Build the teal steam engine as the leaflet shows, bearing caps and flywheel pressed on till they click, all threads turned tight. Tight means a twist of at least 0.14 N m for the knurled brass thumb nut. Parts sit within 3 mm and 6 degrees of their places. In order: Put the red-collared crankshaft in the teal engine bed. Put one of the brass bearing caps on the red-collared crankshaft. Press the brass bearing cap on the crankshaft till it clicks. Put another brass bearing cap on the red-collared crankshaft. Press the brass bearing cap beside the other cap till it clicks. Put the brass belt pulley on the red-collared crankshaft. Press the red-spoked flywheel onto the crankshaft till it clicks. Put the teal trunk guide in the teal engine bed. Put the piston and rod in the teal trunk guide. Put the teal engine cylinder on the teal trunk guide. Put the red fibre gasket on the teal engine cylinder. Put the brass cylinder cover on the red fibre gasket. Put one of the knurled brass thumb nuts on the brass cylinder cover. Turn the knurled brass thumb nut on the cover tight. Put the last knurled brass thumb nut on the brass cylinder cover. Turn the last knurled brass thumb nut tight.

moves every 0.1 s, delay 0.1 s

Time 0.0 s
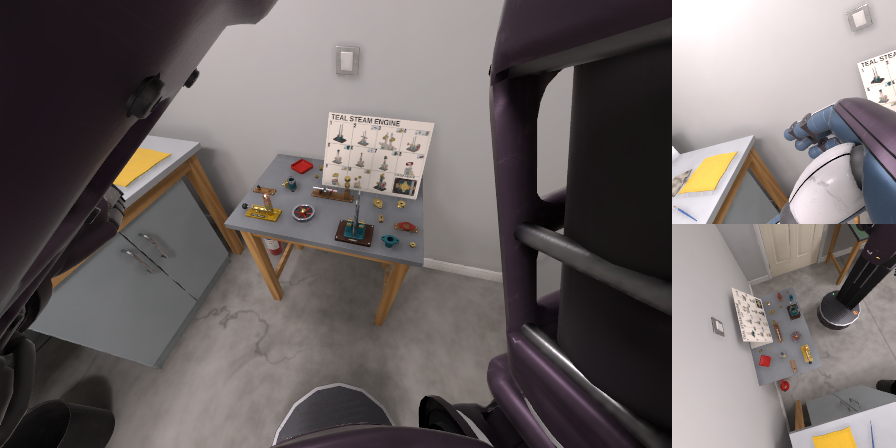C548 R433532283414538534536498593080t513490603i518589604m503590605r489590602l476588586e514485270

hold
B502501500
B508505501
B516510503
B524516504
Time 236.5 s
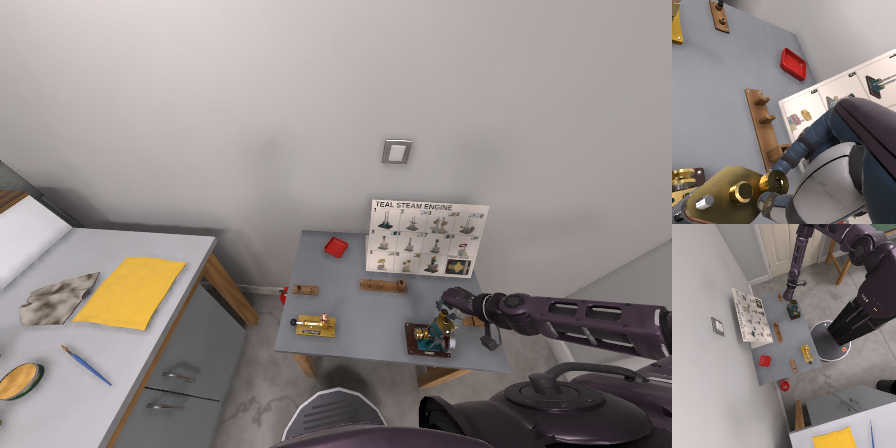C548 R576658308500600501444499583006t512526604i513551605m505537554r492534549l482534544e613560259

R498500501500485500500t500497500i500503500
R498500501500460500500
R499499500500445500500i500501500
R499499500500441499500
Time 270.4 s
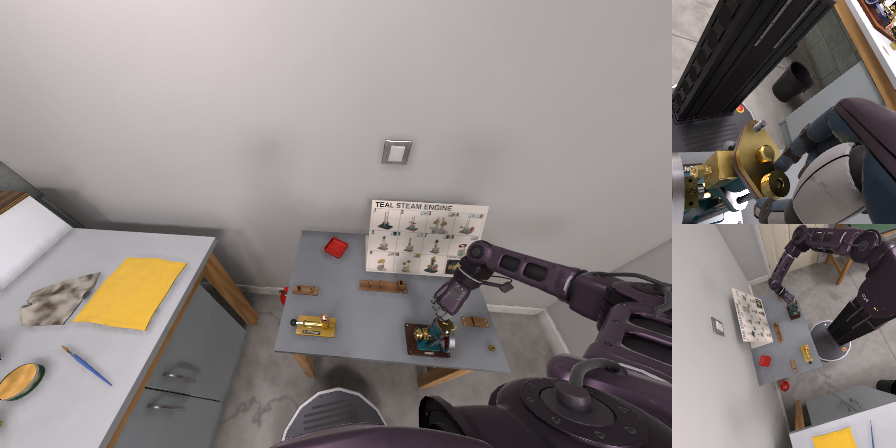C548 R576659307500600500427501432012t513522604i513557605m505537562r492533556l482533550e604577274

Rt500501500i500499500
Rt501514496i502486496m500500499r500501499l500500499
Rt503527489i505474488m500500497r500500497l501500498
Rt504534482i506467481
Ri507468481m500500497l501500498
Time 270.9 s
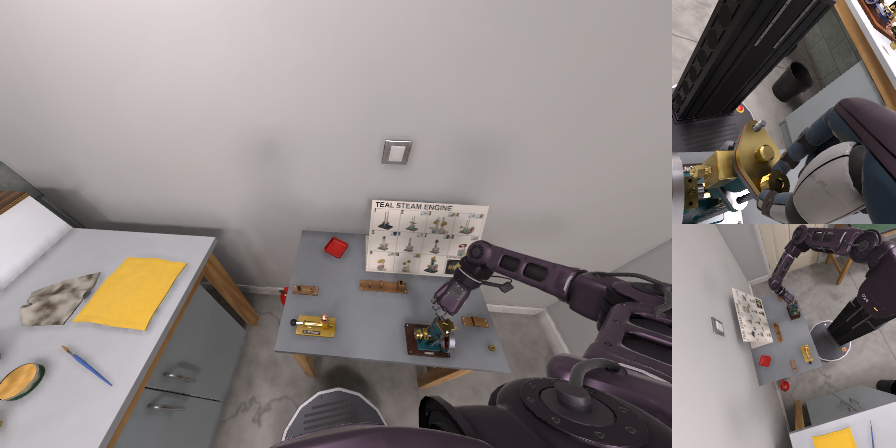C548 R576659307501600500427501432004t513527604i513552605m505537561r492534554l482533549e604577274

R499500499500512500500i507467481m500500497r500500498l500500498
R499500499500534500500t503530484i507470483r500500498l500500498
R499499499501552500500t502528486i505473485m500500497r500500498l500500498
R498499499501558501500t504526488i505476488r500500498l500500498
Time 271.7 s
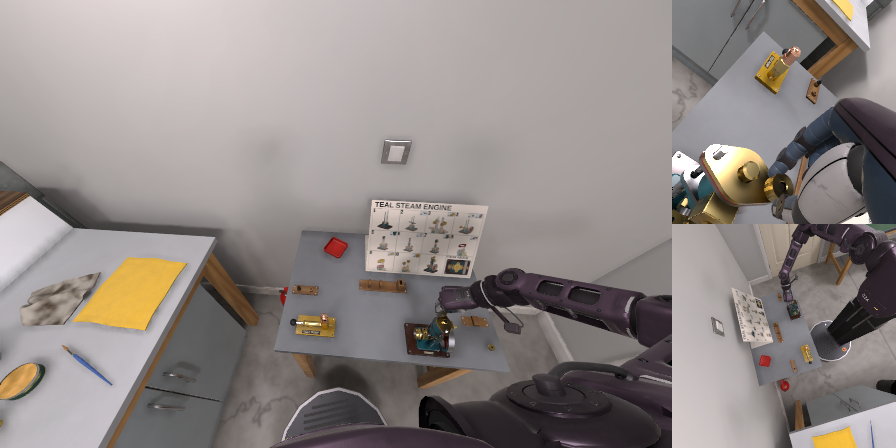C548 R575659307500600500404500528001t502529603i516547604m505537555r492533549l482533545e611566262

R500499504501548500500t515513497i498495498m500501498l500501499
R502499506501526499500t501507498i500496499r499501499
Rt496499501l500501499
Rt496501500i500496499
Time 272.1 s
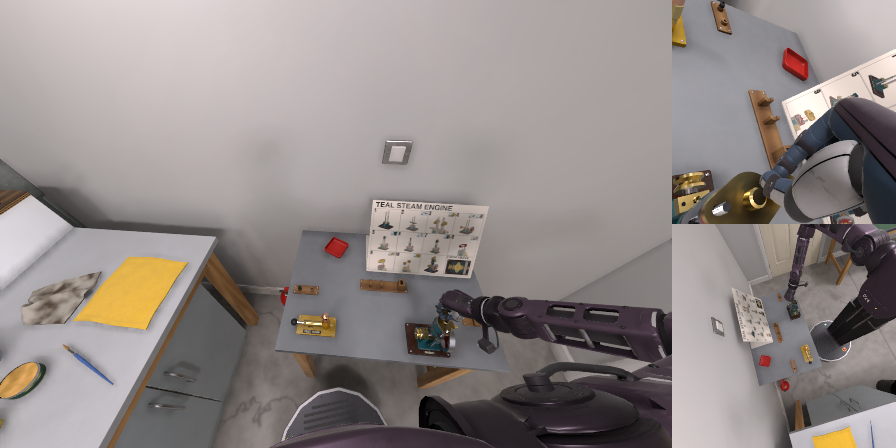C548 R575659306499600500439500579000t518538601i515543603m505538553r492534548l482535543e614561260

Rt496500500i499499500r500501499
Rt496499500i499500500r500501500
Rt497496501i499504501m500499502r500500501l500500501
Rt496489502i498511502m500499503r500499503l501498503
R504500506t498486502i498514502m500499508r500499507l501498506
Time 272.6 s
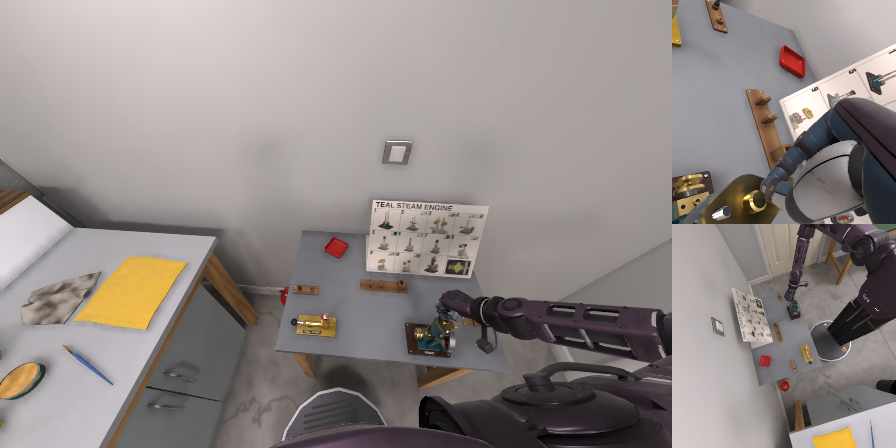C548 R575659306499600500439500580000t515535603i515544604m505538553r492535547l481535543e614561260

Rt498487501i498511501m500500505r500499507l500499505
Rm500500505l500500504
Rm500500503
Rt500499500i500501500
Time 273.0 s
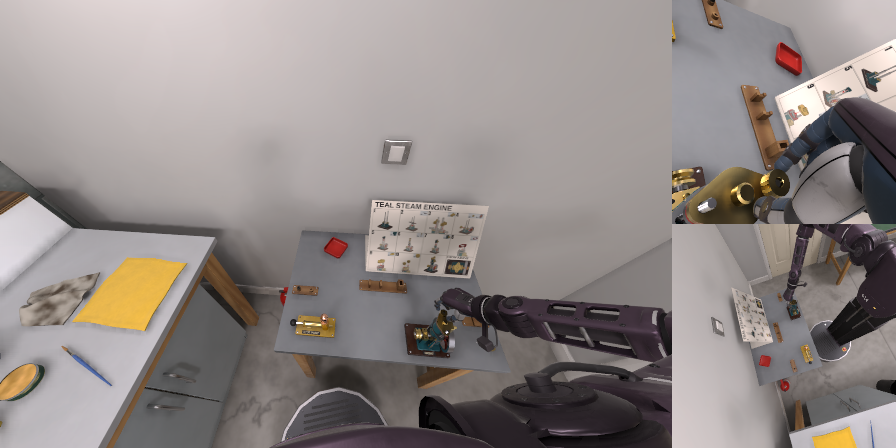C548 R576659307500600500440500580014t513521604i513558605m506537560r492534555l481533549e613561259

R497498500
R498493501
R499486501500500500500
R499482500
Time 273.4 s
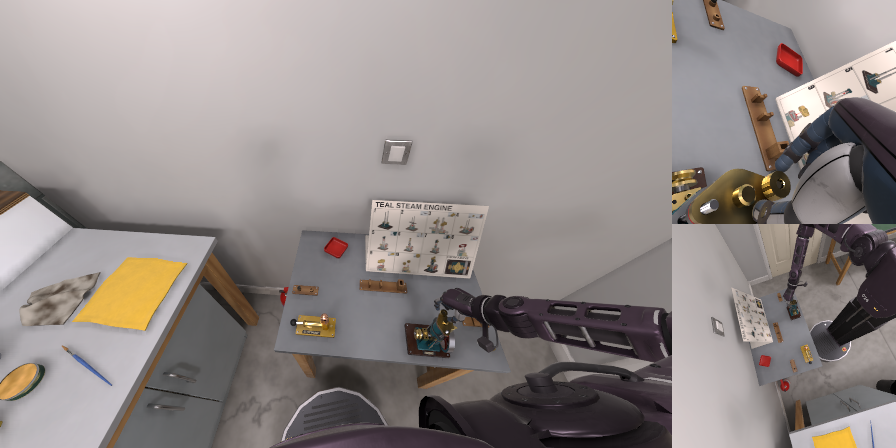C548 R576658307500600501439500579015t513520604i513558606m506537562r492534555l482533550e613560259

R498481500
R498488501
hold
hold
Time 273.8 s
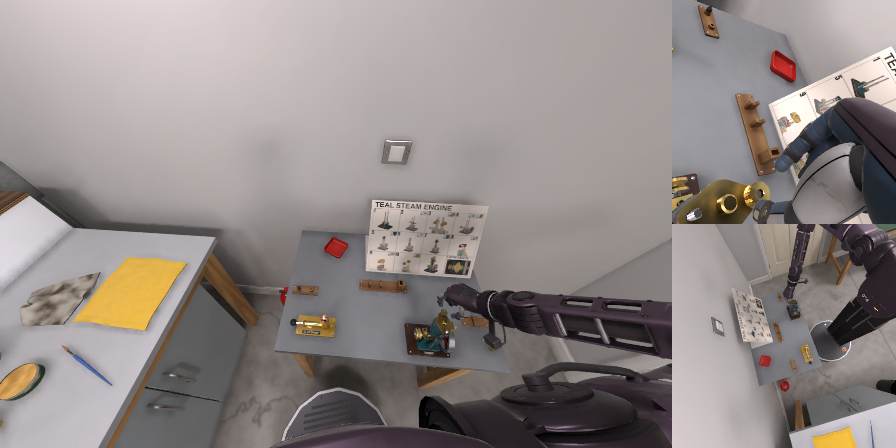C548 R575652307500600501439499579015t513520604i513559606m506537562r492534555l482533550e614555258

hold
hold
R499487500500500500500t500498500i500502500
R497475502500500501500
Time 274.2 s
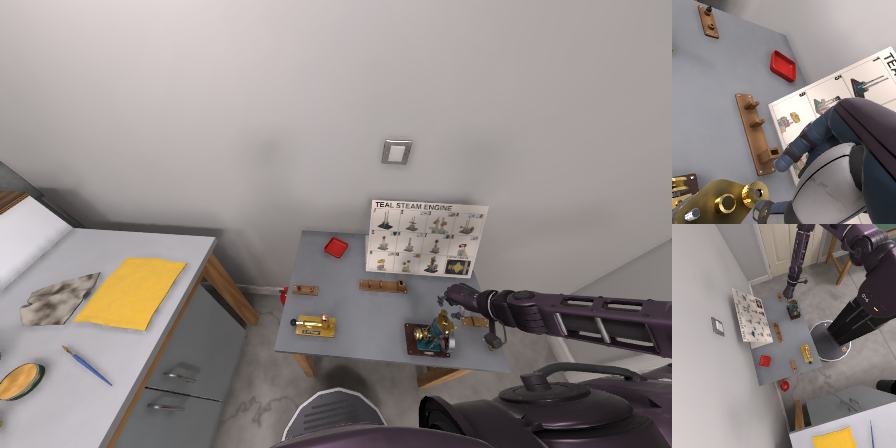C548 R575652307500600501439499579015t513520604i513559606m506537562r492534555l482533550e614554258

R489472512500500506500
R480480522500501511500
R483491522499501510500
R490500514499501506500
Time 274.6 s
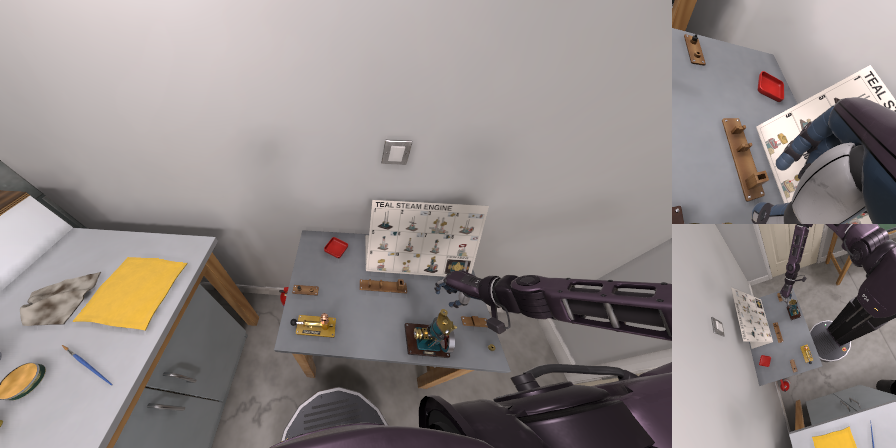C548 R571642313490600501440493580018t512518604i513560606m506537562r492534555l482533550e614549259

R494504509499502504500
R494503508499502503500
R495504507499502503500
R496504507499502502500
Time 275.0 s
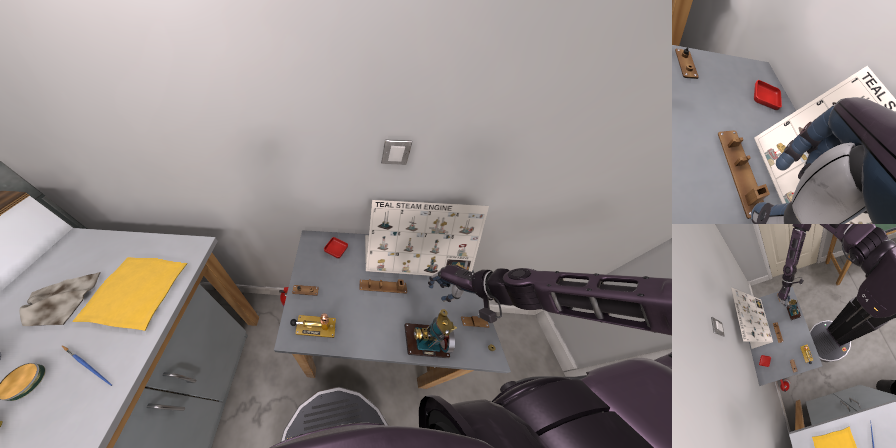C548 R569643316485599499442492581018t512518604i513560606m506537562r492534555l482533550e613552262

R497504507499502502500
R497504507499502502500
R496503506500501502500
R497501503500501501500
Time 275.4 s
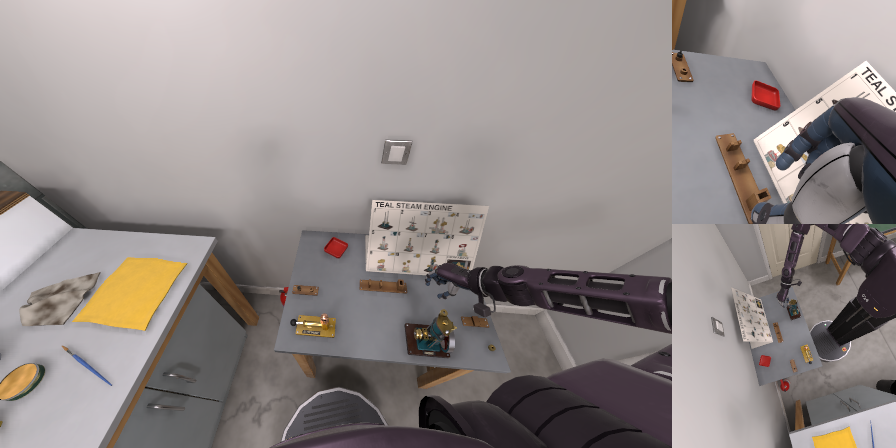C548 R568645319482598498445491583018t512518604i513560606m506537562r492534555l482533550e612555263

hold
hold
hold
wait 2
R498495500
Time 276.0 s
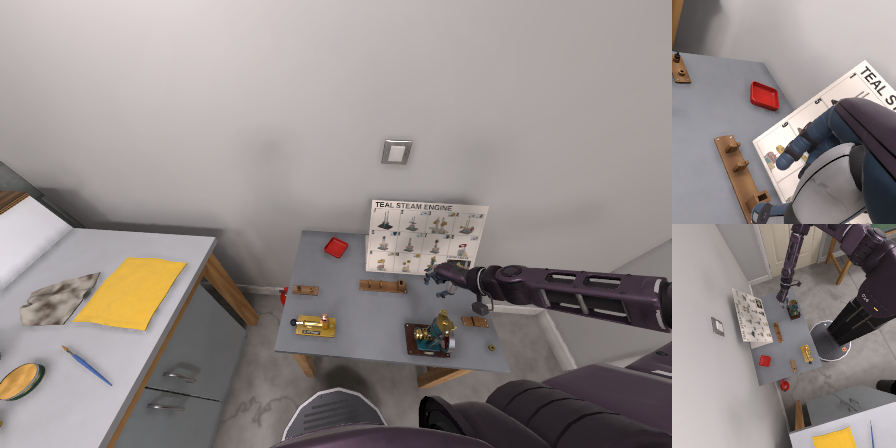C548 R567645319481598498445491583018t512518604i513560606m506537562r492534555l482533550e612556264

R498489500
R498486500
R499487499
R500485499
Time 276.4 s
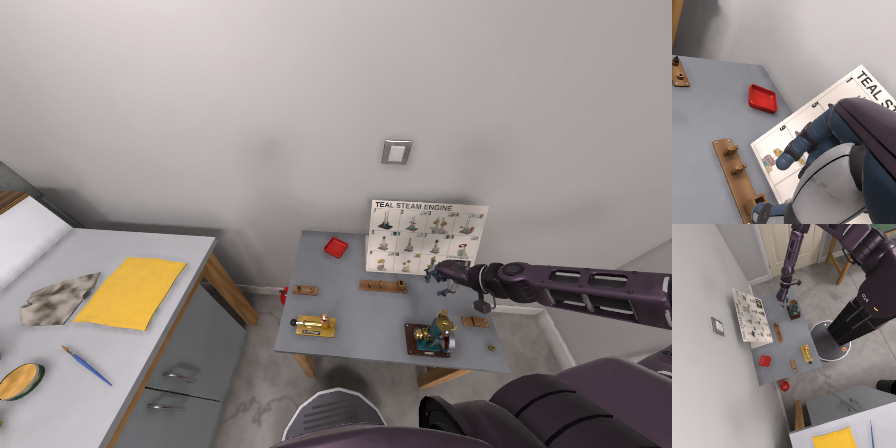C548 R567642319481598498445491583018t512518604i513560606m506537562r492534555l482533550e612553263

R500478500
R500476500
R499484500
hold
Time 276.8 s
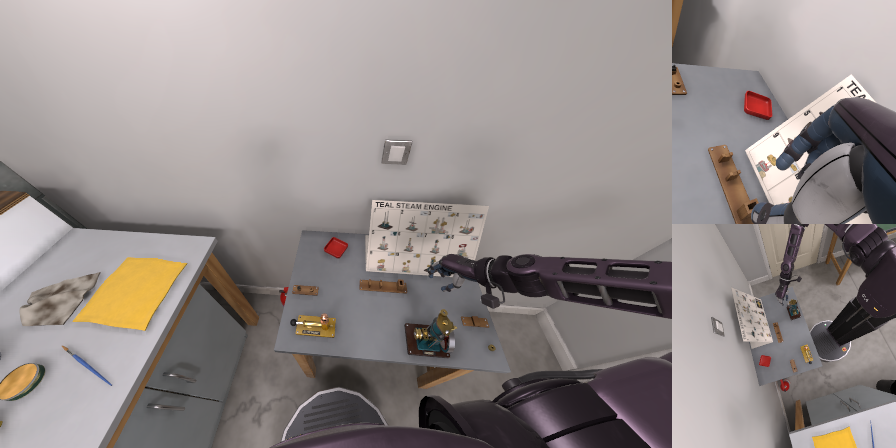C548 R567634319481598498445491583018t512518604i513560606m506537562r492534555l482533550e612545263

hold
hold
R499500500
hold
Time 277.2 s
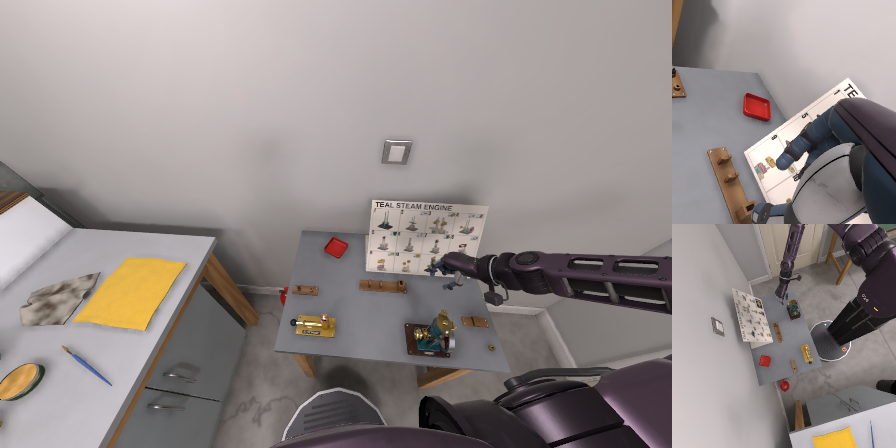C548 R567633319481598498445491583018t512518604i513560606m506537562r492534555l482533550e612544262

hold
R498500502500500501500
R496501505501500502500
R495501508501500503500e502515497
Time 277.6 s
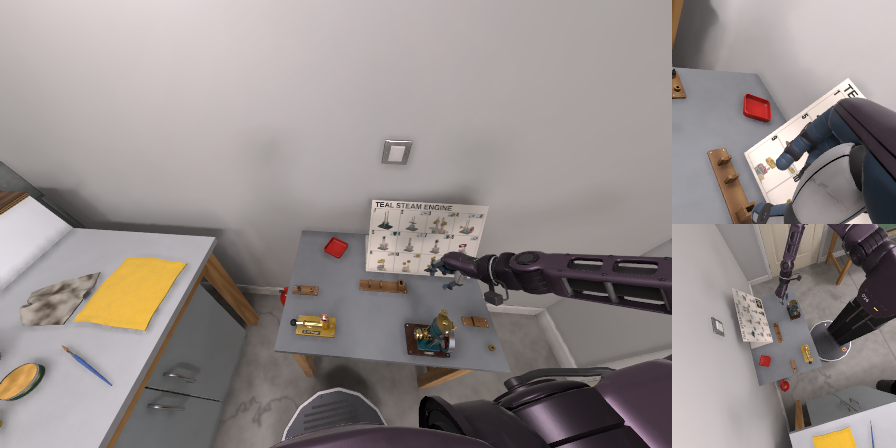C548 R567633320480598498445490583018t512518604i513560606m506537562r492534555l482533550e612544262

R495502510501501504500e503520494
R495503512501501504500
R495504514502502504500
R497506516501503504500
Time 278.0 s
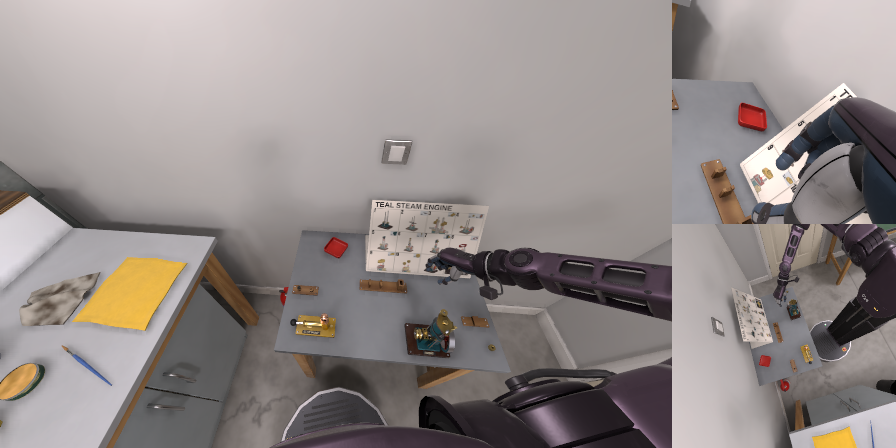C548 R565634324475597500447486583018t512518604i513560606m506537562r492534555l482533550e613551261

R499508517500505504500
R504511518499507503500
R509513519499510502500e496536493
R514516520498513500500e494538491
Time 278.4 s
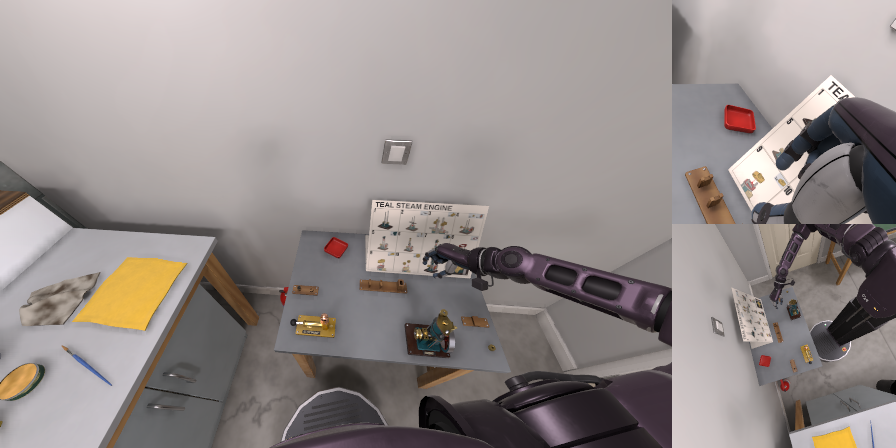C548 R566637331470595502454484587018t512518604i513560606m506537562r492534555l482533550e613563259

R521521519496518499500e491542490
R528524517495522498500e488542489
R535528513494526498500e486541488
R541532508493530498500e484540488
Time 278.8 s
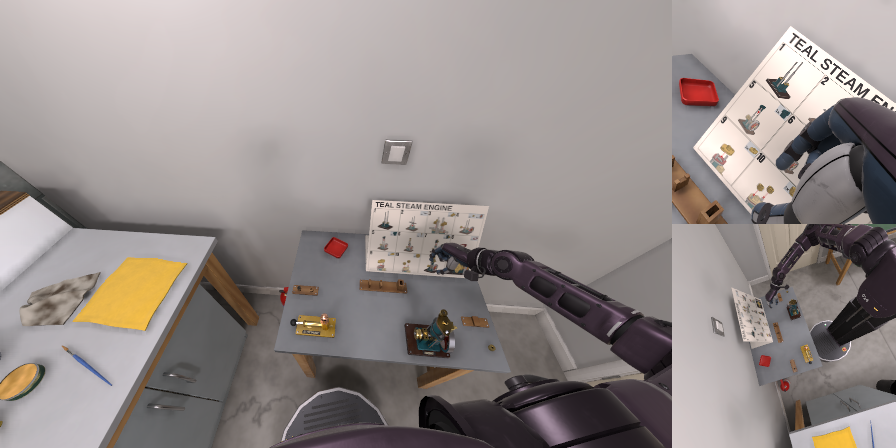C548 R576647338471596504478490597018t512518604i513560606m506537562r492534555l482533550e609580255

R545535502492534497500e481540488
R549538495492537497500e479538487
R551540487492540497500e477536487
R550542477492541496500e475534487
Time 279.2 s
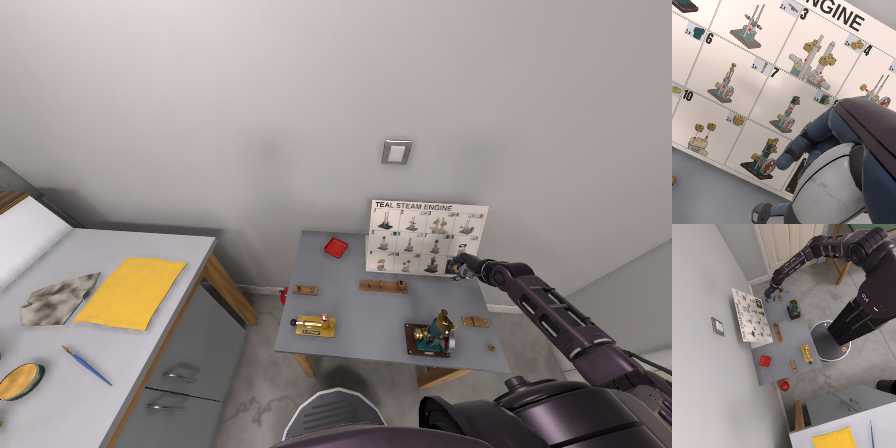C548 R595661338475597505525501597018t513518604i513560606m506537562r492534555l482533550e602595250

R547542469492541496500e474532487
R542540462492540495500e474529488
R538539456493539494500
R531535454494535494500
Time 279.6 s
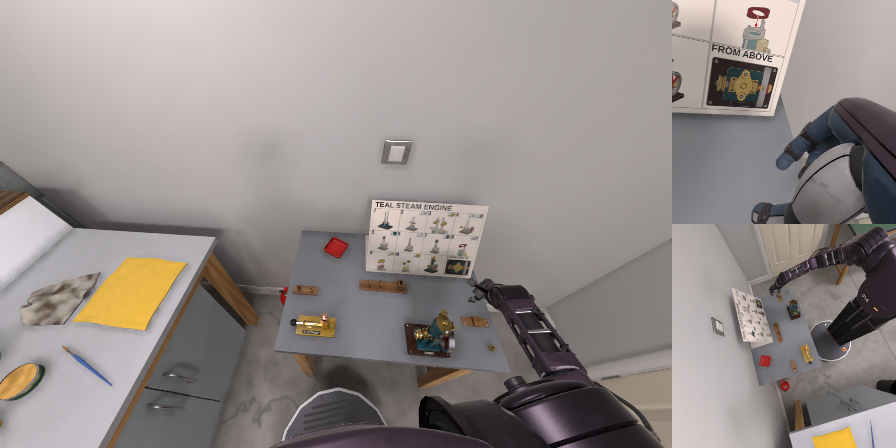C548 R614678325483598506574509567018t513518604i513560606m506537562r492534555l482533550e592608245

R524532453494532494500
R518528455494529493500
R513523459495524493500
R509517465496519494500
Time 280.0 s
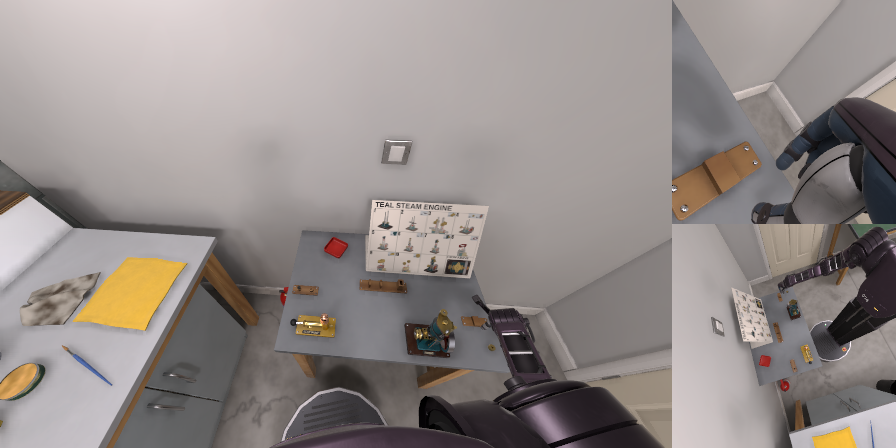C548 R624691306493600503596506529018t513518604i513560606m506537562r492534555l482533550e582616241

R506513471497515495500
R503508480498510496500
R501505488498506497500
hold
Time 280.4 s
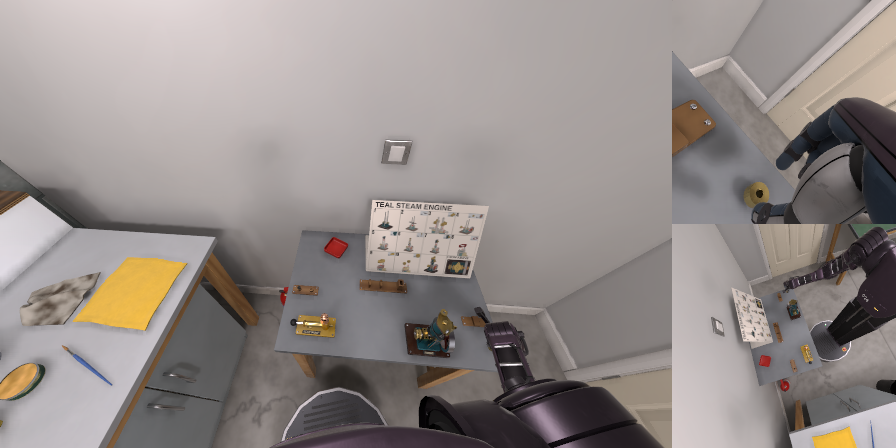C548 R627696296499600501599501510018t513518604i513560606m506537562r492534555l482533550e577619239

hold
hold
hold
R499499500
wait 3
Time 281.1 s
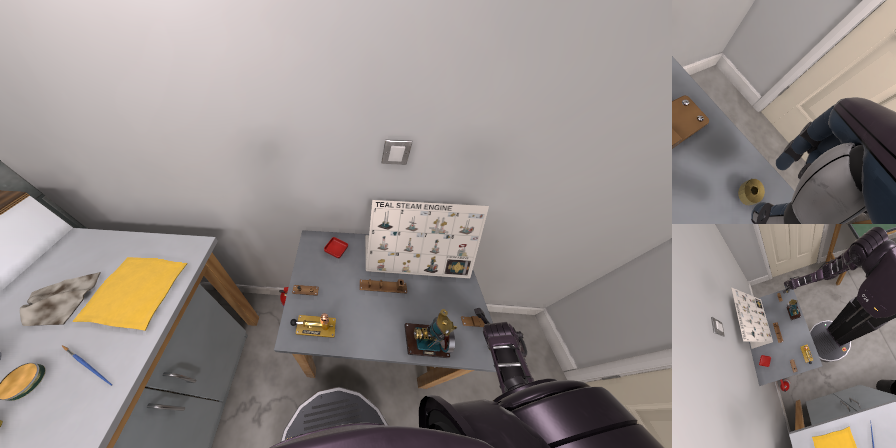C548 R627696295500600500600500509018t513518604i513560606m506537562r492534555l482533550e576620239

R499507500
R499514501501500500500
R499517501
R499516501
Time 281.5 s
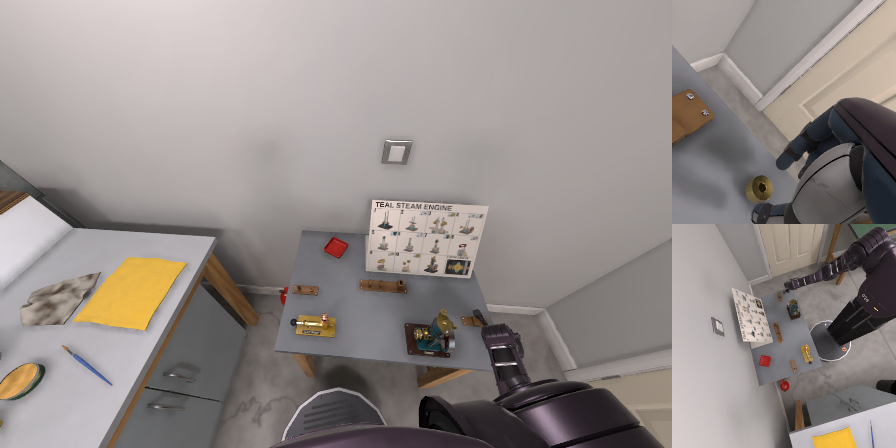C548 R627700295500600501600500509018t513518604i513560606m506537562r492534555l482533550e576620241

R500510500
hold
hold
R499499500t500505500i500494500
hold
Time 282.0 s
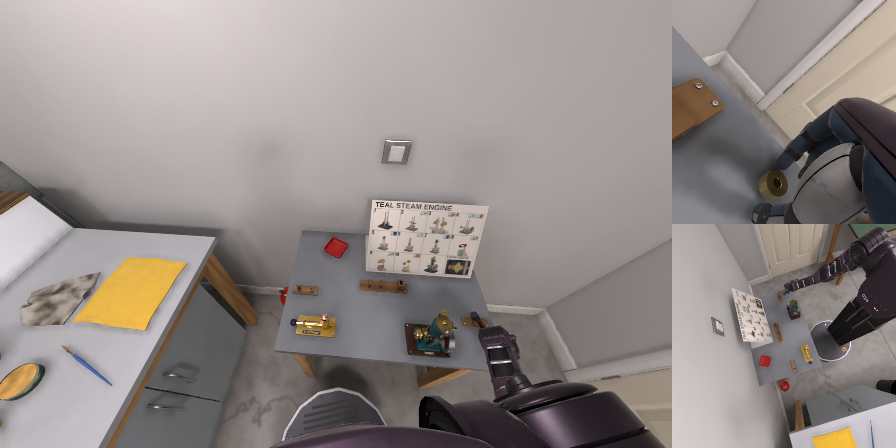C548 R627703295500600501600500509018t513518604i513560606m506537562r492534555l482533550e575621245

Rt500505500i500494500
Rt500504500i500494500
Rt500503500i500494500
Rt500503500
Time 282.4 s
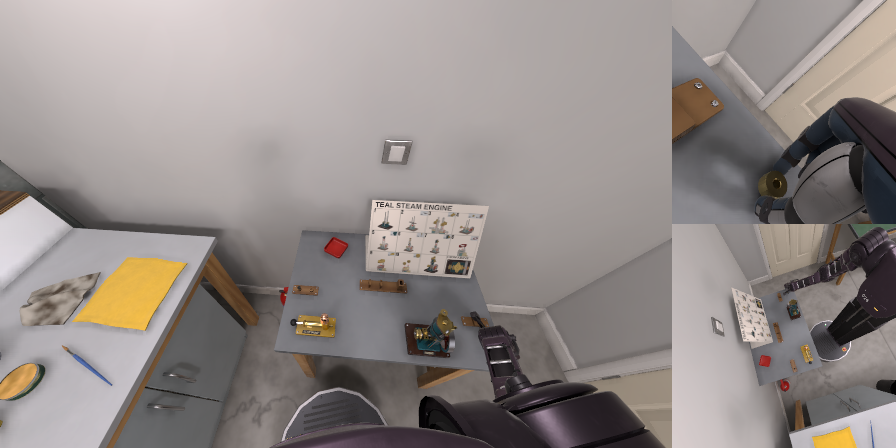C548 R627703295500600501600500509009t513523604i513554606m506537562r492534555l482533550e575621245

Rt500503499i501495498
Rt501509497i502490496m500499498r500500498l501500499
Rt502515495i503485494m500500497l501500498
Rr500500497
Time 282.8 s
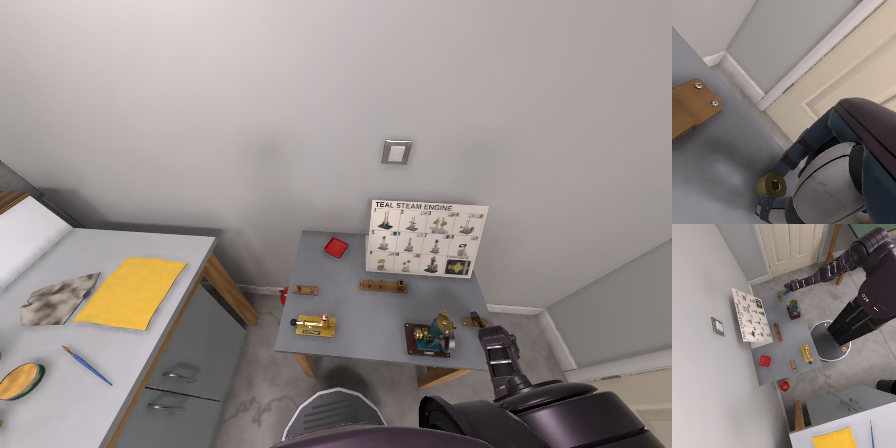C548 R627703295500600501600500509007t512524604i513551605m506537562r492534555l482533550e575621245

R499498500m500500497l500500498
R499492500m500500497r500500498l500500498
R499485500r500500498
R499482500t502514496m500500497r500500498l501500498
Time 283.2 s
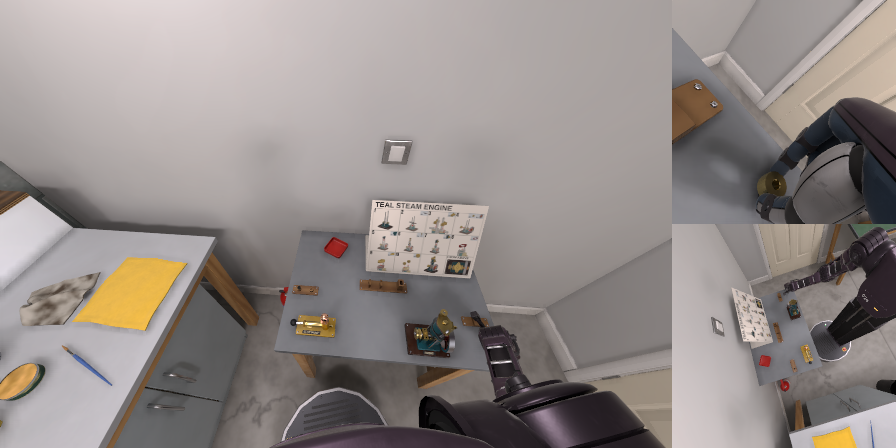C548 R627702295500600501600500509006t513525604i514550605m506537558r492534552l482533547e575620244

R499482500
R499488500m500500498r500500498l500501498
Rm500500498r500500498l500500498
hold
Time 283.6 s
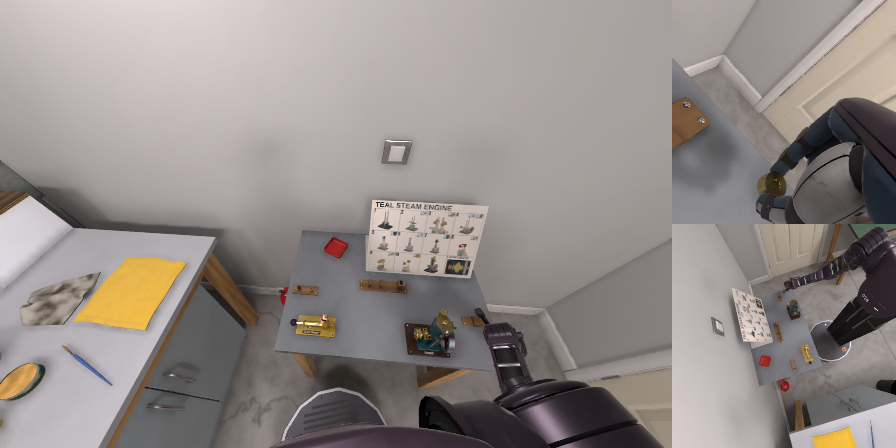C548 R627696295500600501600500509006t513525604i514550605m506537555r492534550l482534545e576620239

Rm500501498r500501498l500501499
hold
B500497495
B499489482
Rr499501500 B497478463
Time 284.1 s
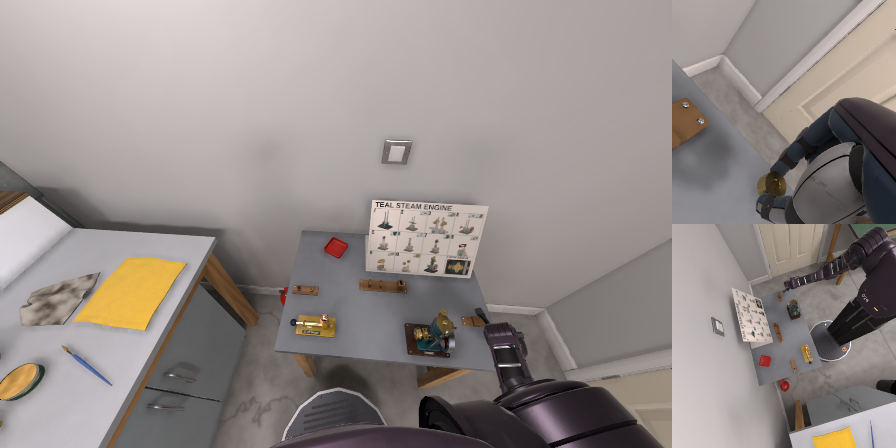C548 R627696295500600501600500509007t513525604i514550605m506538553r492535547l482535543e577620239

B495469447
B494464439
B495463438
Rt503515495r500501499l500500499 B496468446
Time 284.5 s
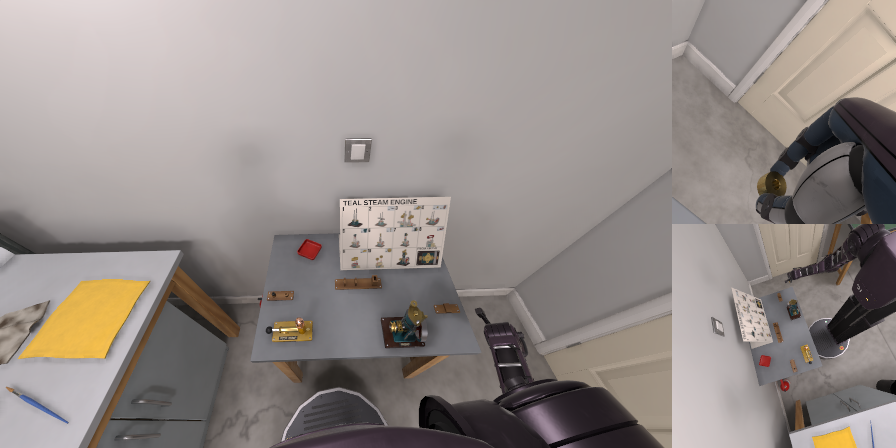C548 R628696295500600501600500509007t513525604i514550605m506538553r491535548l482535543e577620239

B497477461
R496498500500500499500 B498489480
hold
hold
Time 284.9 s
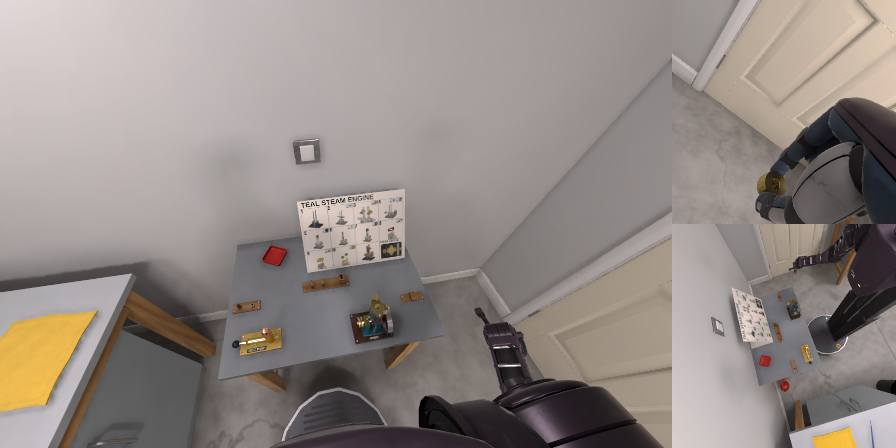C548 R626696295500600501600500509006t513525604i514551605m506538553r491536547l482535542e574620239

hold
hold
hold
hold
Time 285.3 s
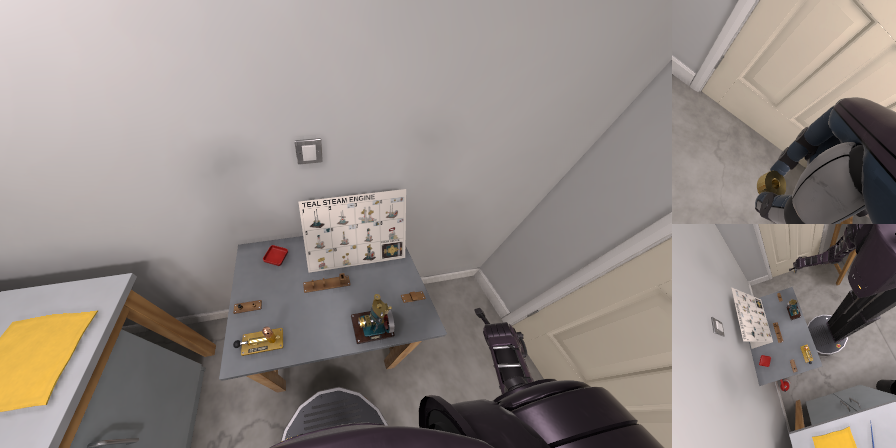C548 R627696295500600501600500509006t514525604i514551605m506538553r491536547l482535542e577620239

hold
hold
hold
hold
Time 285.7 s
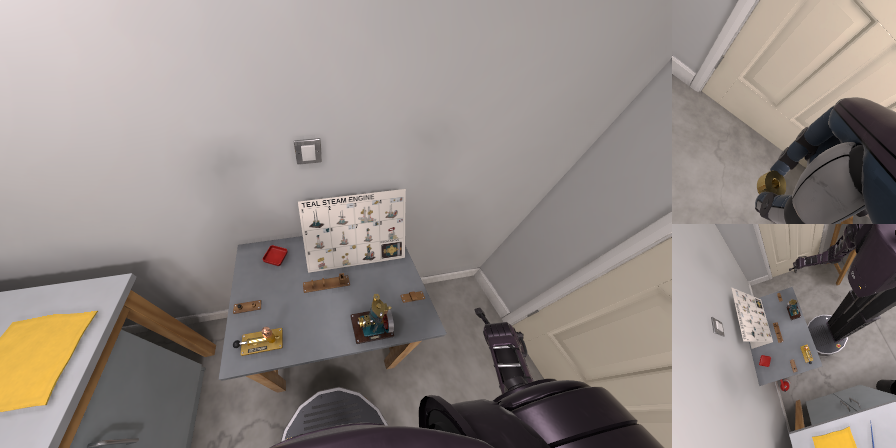C548 R627696295500600501600500509006t514525604i514551605m506538553r491536547l482535542e576620239

R494496508500496501500
R488492518500491502500
R481488528499486502500
R477486534499482503500
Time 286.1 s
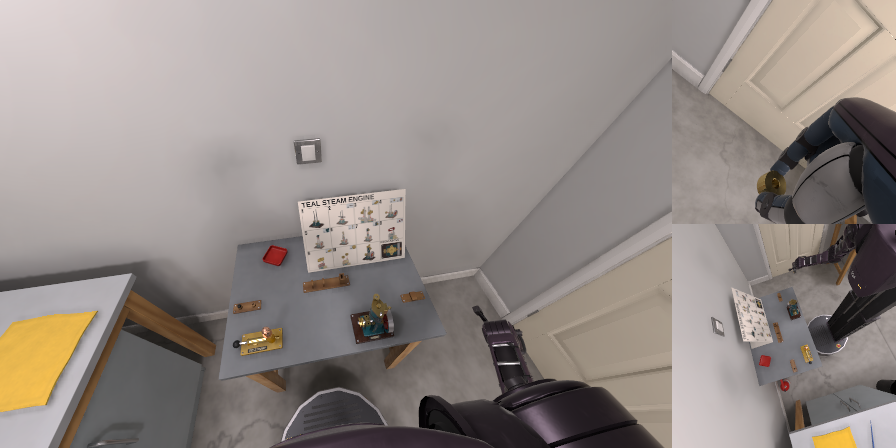C548 R625695298499600501599501515006t514525604i514551605m506538553r491536547l482535542e576620239

R475485538499480504500
R475485538500480504500
R475485538500481504500
R475484536500481504500
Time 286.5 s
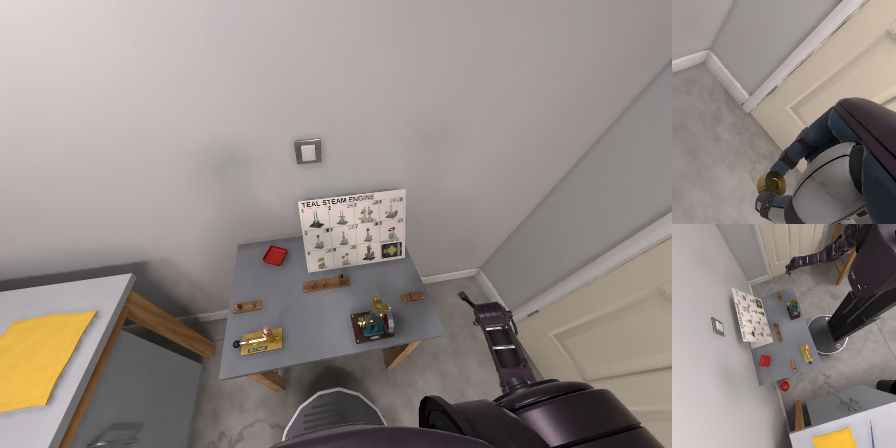C548 R616689313494600498592506540006t514525604i514551605m506538553r491536547l482535542e578619243

R474484532499480503500
R474484528499480502500t503514496i501487495
R473484524500480502500e510492510
R473484521500481502500
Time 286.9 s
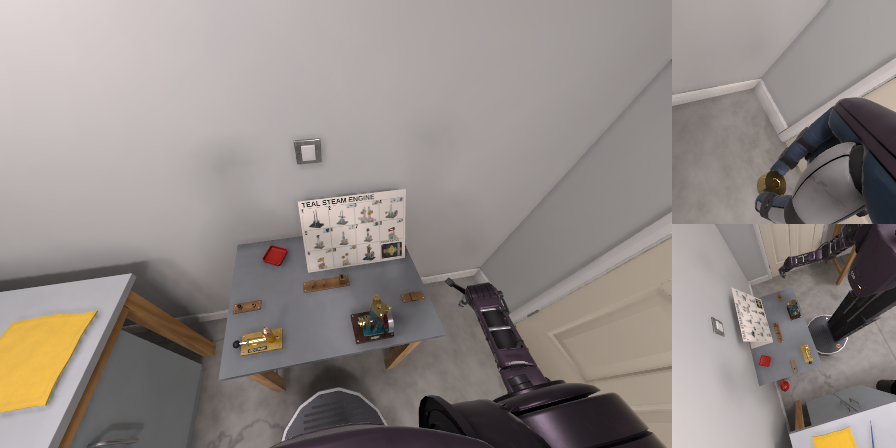C548 R605683326492600495577510563006t514525604i514551605m506538553r491536547l482535542e581616249

R472484520500480502500
R473484519499480501500
R472483519500480501500
R472484518500480501500
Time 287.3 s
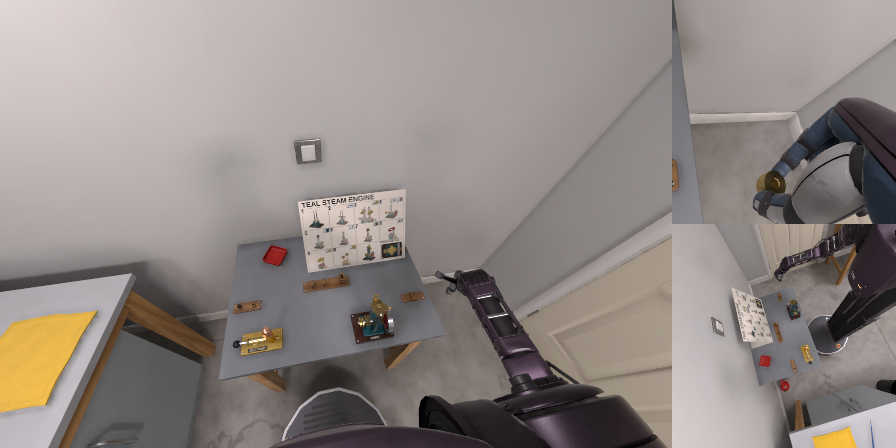C548 R595677334491599492556511582006t515525604i513551605m506538553r491536547l482535542e584614253

R473485516500480501500
R474485513499480501500t500514496
R474485509500480500500
R475485506500480500500
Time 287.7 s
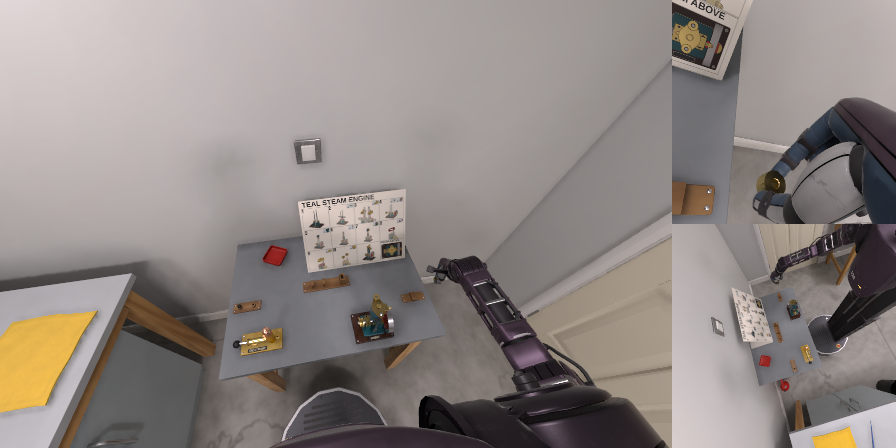C548 R584671341493599489531512594007t515525604i513551605m506538553r491536547l482535542e586611257

R474486505500480500500
R475486505500480500500
R475486504500480499500
R476486503500481499500
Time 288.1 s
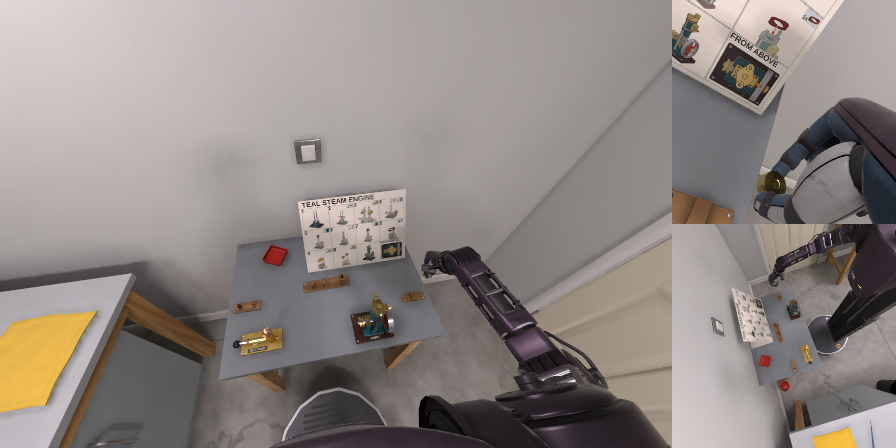C548 R574665343497599488504512599007t514525604i513551605m506538553r491536547l482535542e589608261

R475487501500480499500
R478488500500481500500
R486492500500488500500
Rt500514495
